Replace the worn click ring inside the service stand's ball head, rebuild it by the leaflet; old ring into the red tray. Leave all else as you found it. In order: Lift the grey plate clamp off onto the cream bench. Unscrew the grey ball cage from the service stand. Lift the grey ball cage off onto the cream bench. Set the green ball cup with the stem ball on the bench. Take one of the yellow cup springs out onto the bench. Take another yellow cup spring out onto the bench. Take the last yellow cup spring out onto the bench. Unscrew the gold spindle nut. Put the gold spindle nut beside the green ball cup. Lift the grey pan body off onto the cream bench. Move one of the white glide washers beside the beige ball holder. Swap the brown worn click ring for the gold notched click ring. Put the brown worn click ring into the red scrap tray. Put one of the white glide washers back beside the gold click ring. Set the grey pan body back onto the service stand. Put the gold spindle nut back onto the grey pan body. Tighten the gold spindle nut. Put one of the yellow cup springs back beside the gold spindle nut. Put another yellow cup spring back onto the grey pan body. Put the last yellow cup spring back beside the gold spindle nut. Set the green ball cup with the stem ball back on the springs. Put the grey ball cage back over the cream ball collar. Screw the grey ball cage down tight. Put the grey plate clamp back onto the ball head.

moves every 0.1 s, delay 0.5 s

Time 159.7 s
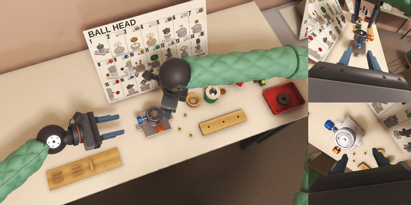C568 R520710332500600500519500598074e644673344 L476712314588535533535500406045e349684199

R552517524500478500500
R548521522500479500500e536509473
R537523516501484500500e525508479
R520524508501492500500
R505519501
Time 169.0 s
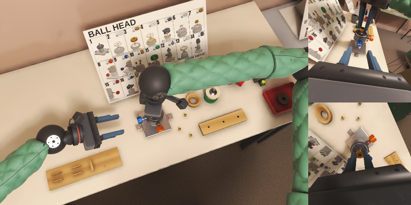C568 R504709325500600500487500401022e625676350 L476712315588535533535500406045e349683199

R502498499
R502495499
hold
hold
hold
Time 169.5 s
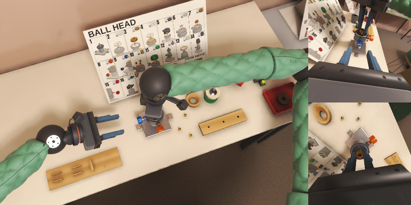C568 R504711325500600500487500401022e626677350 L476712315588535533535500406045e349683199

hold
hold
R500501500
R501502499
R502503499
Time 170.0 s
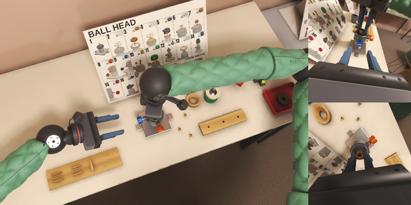C568 R504711325500600500487500401022e626677350 L476712315588535533535500406045e349683199

hold
R501499499
hold
hold
hold
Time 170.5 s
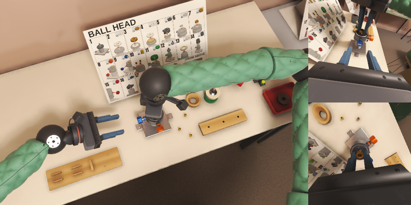C568 R504712325500600500487500401022e626678350 L476712315588535533535500406045e349683199

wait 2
R502499499500514500500
R502499499500529500500
R501499499501541500500
R501499499501549500500e499494500
R501499499500554500500
R501499499500553500500e500494500
R501499499500553500500
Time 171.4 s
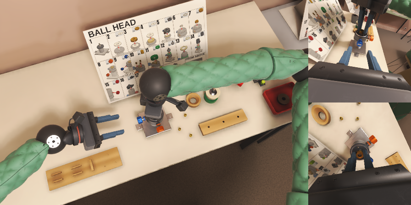C568 R504712325500600500478500402022e626678350 L476712315588535533535500406045e349683199

R501499499500552500500e499494500
R501499499500552500500
R501499500500553499500e498493500
R501499500500552500500
R502499500500553500500e499492499
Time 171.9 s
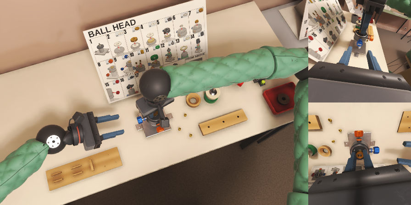C568 R504712324500600500410500457022e626674349 L476712315588535533535500406045e349683199

R502499500500553500500
R502499500500554499500e497491499
R502499500500556499500
R502499500500556500500
R502499500500555500500e499490499
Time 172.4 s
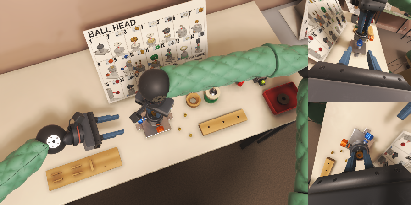C568 R504712324500600500415500553022e627670349 L476712315588535533535500406045e349683199

R502499500500557500500
R503499499500556500500
R503499499499555500500e499490498
R503499499499556499500
R503499499499557499500
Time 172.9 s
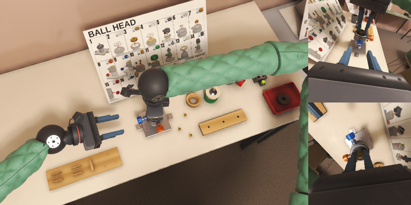C568 R503712325500600500502500600022e627664348 L476712315588535533535500406045e349683199

R503499499500555500500e498491498
R503499499500556500500
R502499499500555500500e497488498
R502499499500555500500
R502499498500551500500
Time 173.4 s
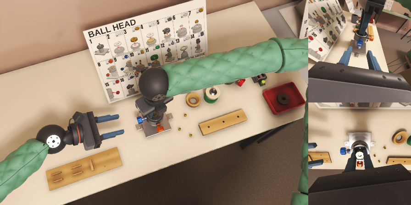C568 R504712325500600500589500546022e628657347 L476712315588535533535500406045e349683199

R502499499500542500500e497491498
R502499499500528500510
R502499499500512500508
hold
hold
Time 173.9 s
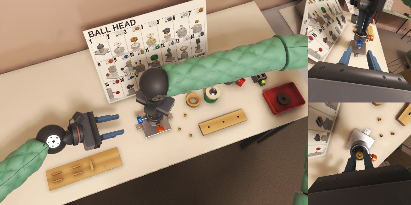C568 R504712325500600500584500445022e629650345 L476712315588535533535500406045e349683199

R501498499500493500500
R500498499500480500500
R501499499500465500500
R501499499500453500500e497514504
R501499499500447500500
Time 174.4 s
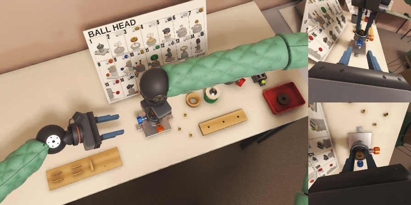C568 R504712325500600500553500415030e629647344 L476712315588535533535500406045e349683199

R501499499500446500500
R501499499500446500500e496514504
R501499499500446500500
R501499499500445500500
R501498500500445500500e497515504
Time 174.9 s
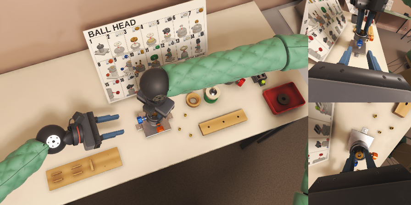C568 R504712325500600500586500450030e629650345 L476712315588535533535500406045e349683199

R501499500500446500500
R500498499500445501500e497513503
R501499499500446500500
R501499499501446500500
R501499499500447501500e497512502
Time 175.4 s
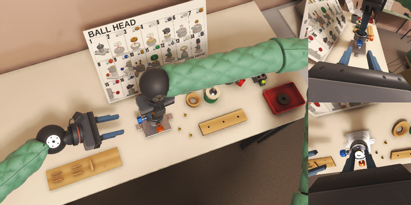C568 R504712325500600500587500549030e628658347 L476712315588535533535500406045e349683199

R501499499500446500500
R501498499501446500500
R501499499500446500500e495511502
R501499499500446500500
R501499499500447500500
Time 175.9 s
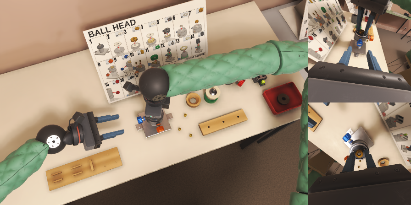C568 R504712325500600500503500600030e628664348 L476712315588535533535500406045e349683199

R501499499500446500500e496511502
R501499499500446501500
R501498499500446501500
R502499500500446500500e498512502
R501499500501451500500
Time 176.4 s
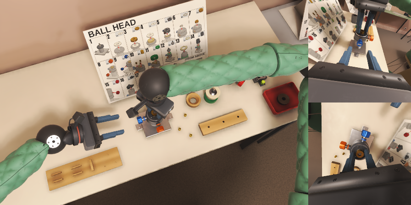C568 R504712325500600500415500553030e627669349 L476712315588535533535500406045e349683199

R501499499501459500500
R501499498500472500485
R501498499
R501499500500497500500
hold
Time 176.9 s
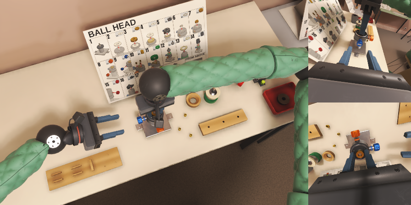C568 R504712325500600500410500455030e626674349 L476712315588535533535500406045e349683199

hold
hold
R501499499500501500493
hold
hold
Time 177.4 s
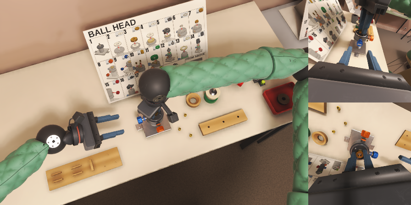C568 R504712325500600500438500422022e625676350 L476712315588535533535500406045e349682199

R501499499500514500500
R501499500500529500500
R501499500500542500500
R502499500500550500500e500493499
R502499500500554500500
R502499500501555500500
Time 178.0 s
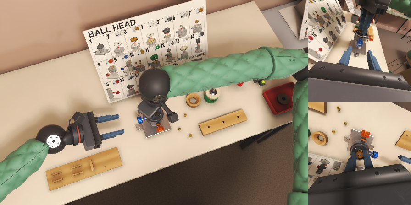C568 R504712325500600500437500422021e625676350 L476712315588535533535500406045e349682199

R502499500501554500500
R502499500500554500500e499494500
R502499500500554500500
R502499500500555499500e499492500
R502499500500555499500
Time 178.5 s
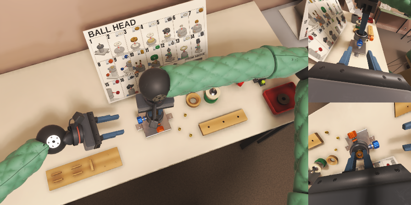C568 R504712325500600499400500491021e626673349 L476712315588535533535500406045e349683199

R502499499500555499500e499493500
R502499499500554500500
R503499499500554500500e500492499
R503499499500555499500
R503499499499554499500e498491499
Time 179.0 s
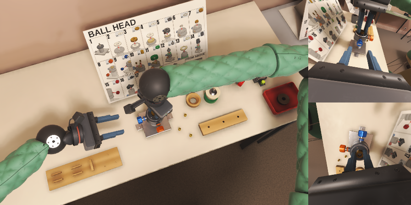C568 R504712325499600500441500581021e627669349 L476712315588535533535500406045e349682199

R502499499499554500500
R502499499500553500500
R502499499500555499500e497490499
R502499499500554499500
R502499498500554500500
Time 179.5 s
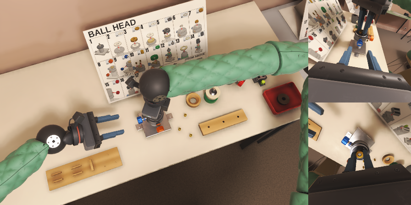C568 R504712325500600500540500591021e628664348 L476712315588535533535500406045e349682199

R502499498500552500500e498489498
R502499498500544500500
R502499498500535500510
R502499499500519500509
R502499499500506500500
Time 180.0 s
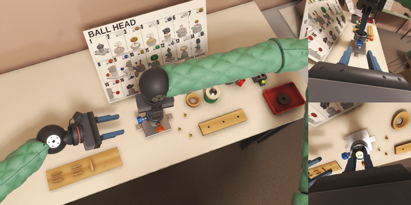C568 R504713325500600500599500512021e628658347 L476712315588535533535500406045e349682199

hold
R500498499500497500500
R500499499500486500500
R501499499500472500500
R502499499500459500500e497511503
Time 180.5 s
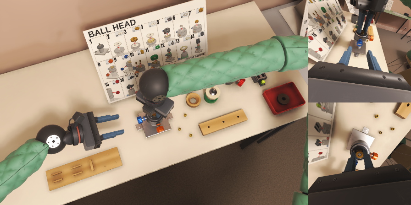C568 R504713325500600500582500443031e628653346 L476712315588535533535500406045e349682199

R501499499500451500500
R501499499500446500500
R501499499500445500500e496513503
R501498499500446500500
R501498499500446500500
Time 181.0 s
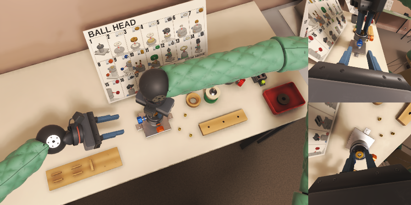C568 R504713325500600500592500462030e628655346 L476712315588535533535500406045e349682199

R501499499500446500500e497514503
R501499500500445500500
R501499499500446500500e497513503
R501499499500446500500
R501499499500445501500e498512502
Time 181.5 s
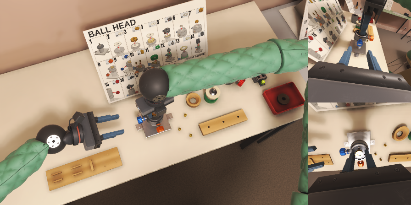C568 R504712325500600500582500557030e628660347 L476712315588535533535500406045e349682199

R501500499500446501500
R501498500501446500500
R501498499501446500500e497510502
R501499499500446500500
R502499500500446500500
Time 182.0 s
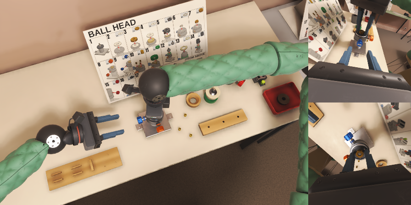C568 R504712325500600500493500600030e627667349 L476712315588535533535500406045e349682199

R501499500500445500500e496509501
R501499499500445500500
R501498499500446500500
R501498499500447501500e498510501
R501499499500454501500
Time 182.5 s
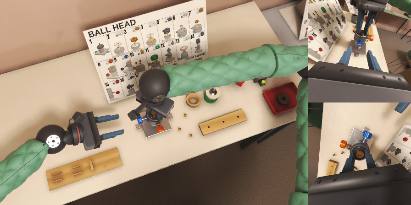C568 R504713325500600500411500545030e626671349 L476712315588535533535500406045e349682199

R502499499500464500484
R502499499500480500500
hold
R501499500
R501499500500503500500
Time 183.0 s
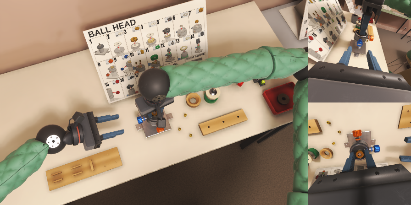C568 R504713325500600500415500447030e626676350 L476712315588535533535500406045e349682199

R501499500500514500500
R501499500500528500500e499497500
R501499500500541500500
R501499500501551500500
R501499500501555500500e501494500
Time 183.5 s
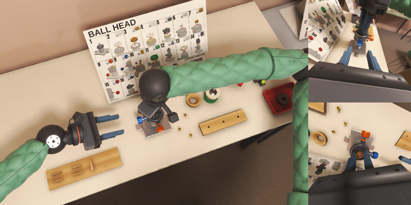C568 R504713325500600500438500422021e626677350 L476712315588535533535500406045e349682199

R502499500500556500500
R502499500500555500500
R502499500500556500500e499491499
R502499500500556499500
R502499500500556499500
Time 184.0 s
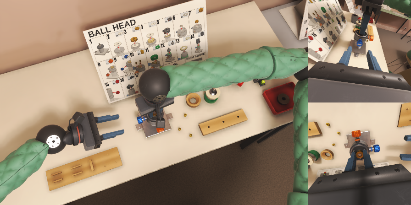C568 R504713325500600500405500469021e626675350 L476712315588535533535500406045e349682199

R503499500500556499500
R503499500500556499500e498491499
R503499500500554499500
R503499499500555499500
R503499499500555499500e498493500
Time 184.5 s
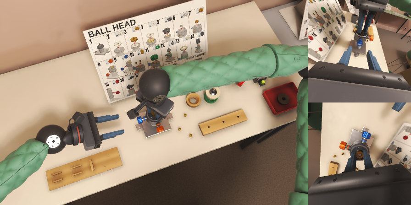C568 R504713325500600500425500566021e627670349 L476712315588535533535500406045e349682199

R503499499500556499500
R503499499500555500500e499491499
R503499498500554500500
R503499498499554499500e498491499
R502499498499556499500
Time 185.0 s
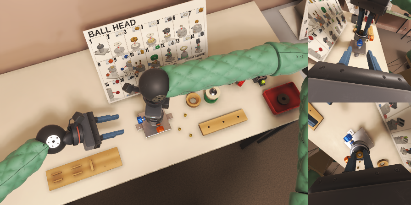C568 R504713325500600500519500598021e627666348 L476712315588535533535500406045e349683199

R502499498500555499500
R502499498500553500500e497489498
R502499498500546500500
R502499498500536500510
R502499498500520500509
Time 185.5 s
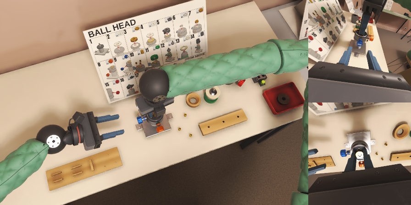C568 R504713325500600500594500533021e628660347 L476712315588535533535500406045e349682199

R501499498500507500500
hold
hold
hold
R501498499500486500500
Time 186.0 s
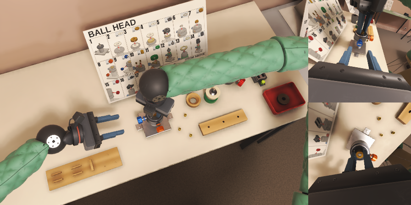C568 R504713325500600500585500447021e628654346 L476712315588535533535500406045e349682199

R502498499500471500500
R502499500500459500500e498512503
R501499500500450500500
R500499499500447500500e495512503
R501499499500445500500
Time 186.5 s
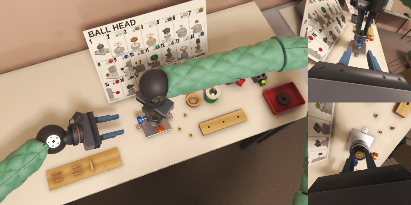C568 R504713325500600500583500445030e628653346 L476712315588535533535500406045e349682199

R501498499500446500500
R501499499500445500500e496513503
R501499499500445500500
R501498499500445500500
R501499499500446500500e497514503
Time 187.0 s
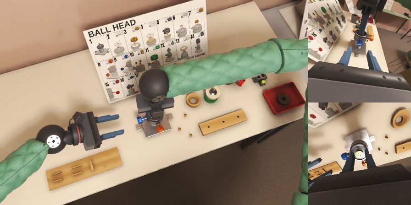C568 R504713325500600500596500528030e628658347 L476712315588535533535500406045e349682199

R501499500500446500500
R501499499500446500500e497511502
R502499499500446500500
R502498499500445500500
R501498500500445501500e497509501
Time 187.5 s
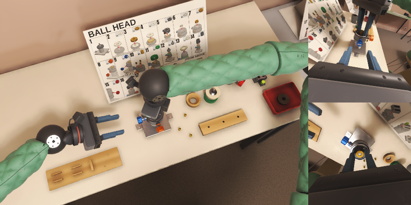C568 R504713325500600500524500597030e627665348 L476712315588535533535500406045e349682199

R501499500500447501500
R501499499501446500500
R501499499501446500500
R501498499500446500500e496508501
R501499499500446500500
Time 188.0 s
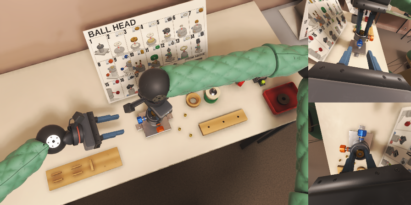C568 R504713325500600500428501570030e627670349 L476712315588535533535500406045e349682199

R501499499500447501500
R501499500500454500500e498509502
R502498500500465500484
R501499499500481500500
R501501499500494500500
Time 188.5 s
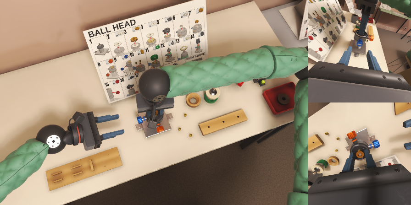C568 R504713325500600500403500475030e626674349 L476712315588535533535500406045e349683199

hold
hold
hold
R502498499500503500500
R502498499500514500492
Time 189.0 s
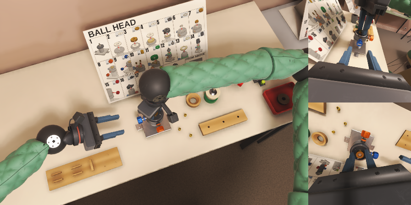C568 R504713325500600500437500422030e626677350 L476712314588535533535500406045e349681199

R502498499500527500500
R502498499500541500500e501496500
R502498499500550500500
R502498499500554500500e499492499
R502498499500555500500
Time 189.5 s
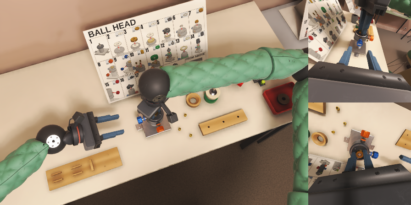C568 R504713325500600500434500425022e625677350 L476712315588535533535500406045e349681199

R502498499500555500500
R502498499500554500500
R502498499500556500500e500493500
R502498499500556500500
R502498499500555499500
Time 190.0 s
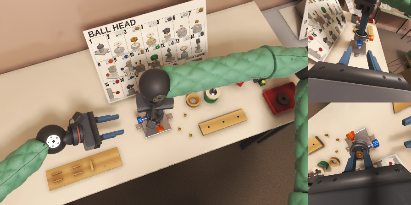C568 R504713325500600500400500500022e626674349 L476712315588535533535500406045e349682199

R502498499500555499500e497491499
R502498499500555499500
R502498499500555500500
R502498499500554500500e499493500
R502498499500555500500
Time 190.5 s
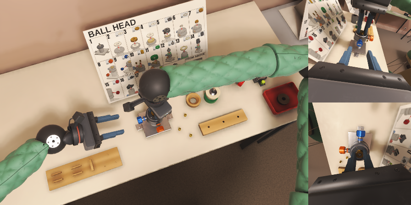C568 R504713325499600500448500585022e627670349 L476712315588535533535500406045e349682199

R502498499499555500500e500491499
R502498499499554500500
R502498499500555500500
R502498499500553500500e499491499
R502498499500546500500
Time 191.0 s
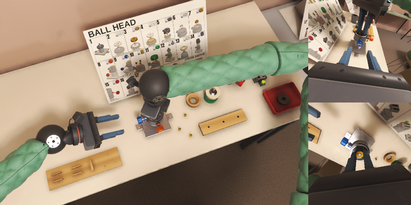C568 R504713325500600500547500588022e627665348 L476712315588535533535500406045e349682199

R502498499500536500500
R502498499500529500500
R502498499500523500500e497495499
R502498499500520499500
R502498499500520499500
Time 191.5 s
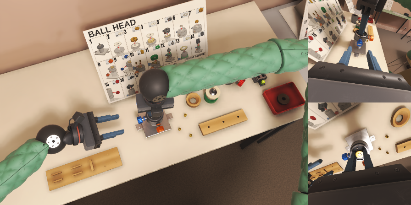C568 R504713325500600500600500509022e628659347 L476712315588535533535500406045e349682199

R502498499500520500500
R502498499500519500500
R502498499500512500500
hold
hold
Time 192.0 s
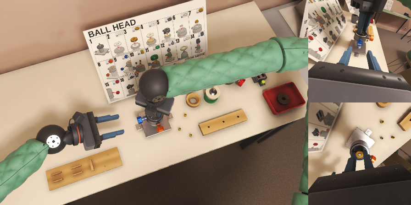C568 R504713325500600500592500461022e628655346 L476712315588535533535500406045e349682199

R502498499500501500511
hold
hold
hold
R501497499
R502489499500498500500
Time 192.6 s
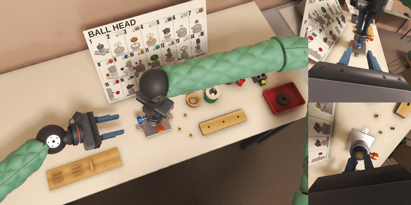C568 R504713325500600500582500443021e628654346 L476712315588535533535500406045e349682199

R507482500500494500500
R523488504500479500500e521503496
R539499509500464500491e537513493
R548513511500456500500e545524491
R548524511500455500500e545531490
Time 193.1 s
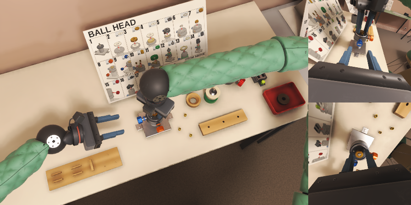C568 R504712325500600500582500443032e629654346 L476712315588535533535500406045e349682199

R540533509500461500500e537533491
R532539507500469499500e530529492
R519535503500481499500
R508524501500492500500
R503512500
